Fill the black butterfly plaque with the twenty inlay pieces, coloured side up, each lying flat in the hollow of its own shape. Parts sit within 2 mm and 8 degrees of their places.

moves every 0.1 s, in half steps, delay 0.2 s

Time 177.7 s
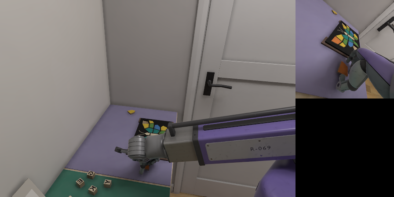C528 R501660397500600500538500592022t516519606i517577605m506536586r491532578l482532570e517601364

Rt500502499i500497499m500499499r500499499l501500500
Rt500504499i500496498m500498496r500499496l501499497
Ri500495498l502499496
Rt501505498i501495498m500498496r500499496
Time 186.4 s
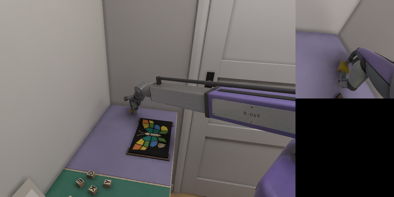C528 R482655498498600499472500596007t517527604i517568605m507532573r492528567l483530558e512599455

R541488423496572501500
R541490423496570499500
R541490423496570499500
R541492425494570499500
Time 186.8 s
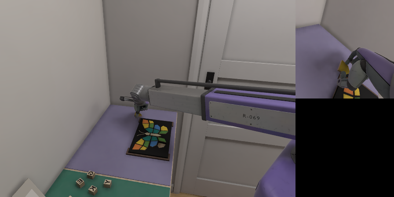C528 R490652483496600498520503598008t517527604i517568605m507532571r492528564l483530557e509596439

R541494423492572499500
R541494425491570498500
R539494424491570498500
R539496424491570498500
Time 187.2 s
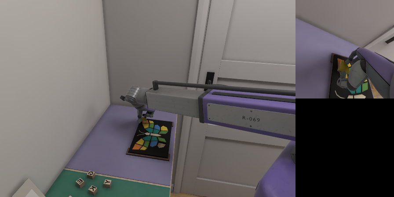C528 R498651468494600497564506577008t517527604i517568605m507533571r492528564l483530557e506594430

R541498423491570498500
R541498425491570498500
R541498423489570498500
R541500423489570498500
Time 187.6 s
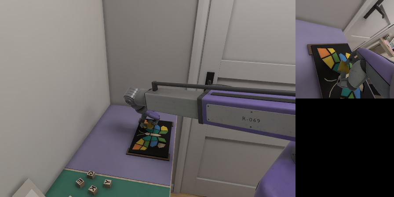C528 R506650453493600496592508539008t517527604i517568605m507533571r492528564l483530557e505593426

R539504426489570498500
R538508430489564498500
R533510439489556498500
R523512459492538499500
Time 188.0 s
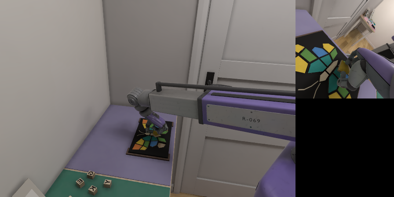C528 R514651438492600495599508491008t517527604i517568605m507533571r492528564l483530557e510593424

R512512479496522499500
R506508491
R504504497498502500500
R502502500
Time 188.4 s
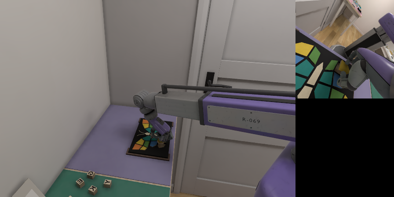C528 R518653429491599493593506463008t517527604i517568605m507533571r492528564l483530557e515595424

hold
hold
hold
hold
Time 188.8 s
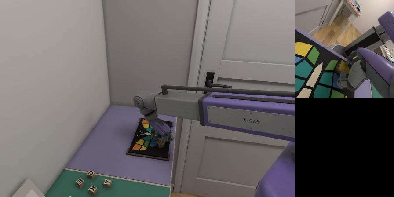C528 R519654429491599493592506462008t517527604i517568605m507533571r492528564l483530557e515596424

R502506500498498500500
R500512502496498499500
R500514502496498499500
R502510502
R504504501
R505500503
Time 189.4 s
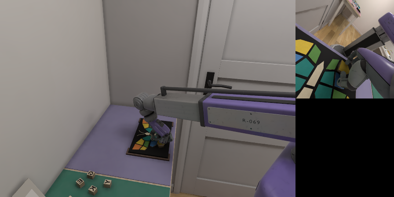C528 R518656429492599490593504463008t517527604i517568605m507533571r492528564l483530557e514598425

R504500501504500497500
R504500499507500495500
R504502497508500490500
R502504500506500489500
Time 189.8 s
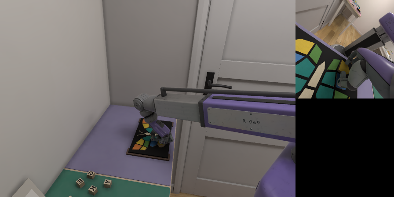C528 R519657429492599491593504463008t517527604i517568605m507533571r492528564l483530557e514599425

R500502500504500491500
R500500500501500496500
hold
hold
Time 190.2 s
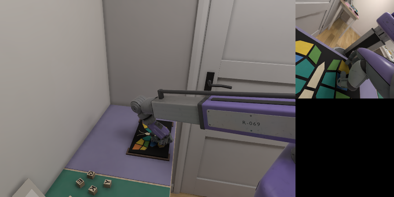C528 R519658429499600496593499463008t517527604i517568605m507533571r492528564l483530557e512601423

hold
R502500500500500498500t500504499i501495498m500500499
Rt500501499i500498499m500500499r500500499
R502498500502500498500t500499500i500501500m500500501r500500501l500500501
R502496500m500500501r499500500l499500500
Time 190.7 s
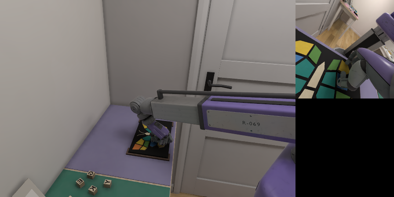C528 R519658429500600495593498463008t517527604i517568605m507533570r492528564l483530557e511601423

R502488500t500498500i500502500r500500499l501500500
R502480500t500496500i500504500m500501506r500500503l500500505
R504468499500492500500t499494501i499507500m500502510r500501507
R504452499500480502500t499491503i499509501m500502511r500501505l500501510
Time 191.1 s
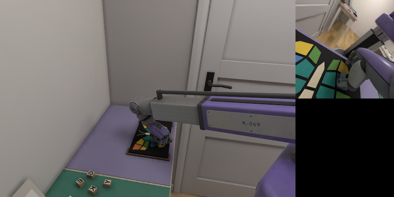C528 R519657429501600496593497463010t517526604i517569605m507533571r492528565l482530557e511601423

R506416499503456504500t498490504i498510504m500502509r500502508l500502506
R508382497505438503500m500502506l500501504
R509372496504434501500t499496502m500502504r499502505l500501502
R509386496504440501500r499501503l500501505
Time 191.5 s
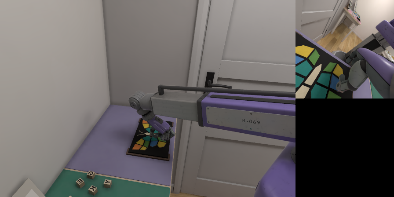C528 R519647429500600497597499477024t516517607i516579606m507535582r492529572l482531565e511592419

R508422499504456499500i500500501
R504456499504474499500
R502484502502490500500
hold
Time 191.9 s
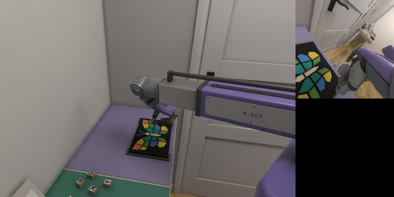C528 R521625428500600499599500517031t515513609i515583609m507536586r491531578l482532569e515573407

hold
hold
hold
hold
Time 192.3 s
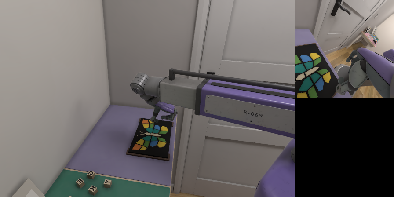C528 R521623428500600500598500522031t515513609i515582610m507537586r491531578l482532570e516571405

R502498500
hold
hold
hold
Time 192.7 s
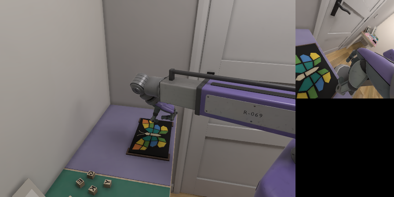C528 R521623428500600500598500522031t515513609i515582610m507537586r491531578l482532570e516571405

hold
hold
hold
hold
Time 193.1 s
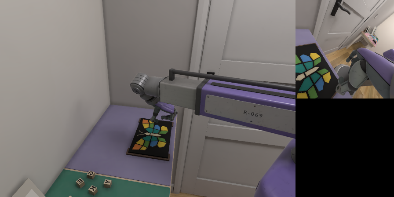C528 R521623428500600500598500522031t515513609i515582610m507537586r491531578l482532570e516571405

done
